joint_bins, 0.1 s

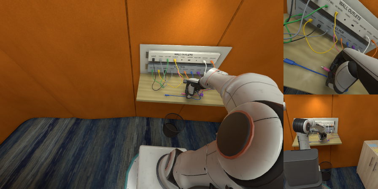R joints 25 -8 126 12 34 -38, 524 -149 877, -2 4 -100, 98 -18 -3, 0, tips 25 54 155, 26 80 156, 9 62 105, -14 57 94, -30 56 85. Torso joints 353. Base. Camera 19 161 1419, 67 4 -74, 7 -100 0

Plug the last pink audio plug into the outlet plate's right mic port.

128 128 128 128 128 128 0 128 129 128 128 127 128 128 128 128 128 128 128 128 128 128 128 128 128 128
